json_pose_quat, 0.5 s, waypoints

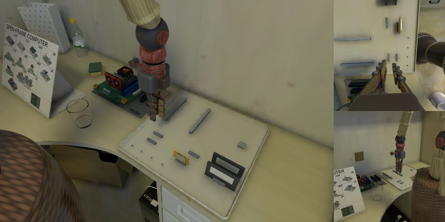R 469 -225 901, 0 1 -100, -94 33 0, 18. Base. Camera -2 -407 1379, 70 21 -68, 29 -96 0
{"arm": {"position": [0.469, -0.225, 0.901], "rotation": [0.005, -0.579, 0.815, 0.004], "gripper": 0.018}, "base": [0.000, 0.000, 0.000]}

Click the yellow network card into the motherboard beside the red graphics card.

{"arm": {"position": [0.381, -0.339, 0.876], "rotation": [-0.001, -0.579, 0.815, 0.002]}}
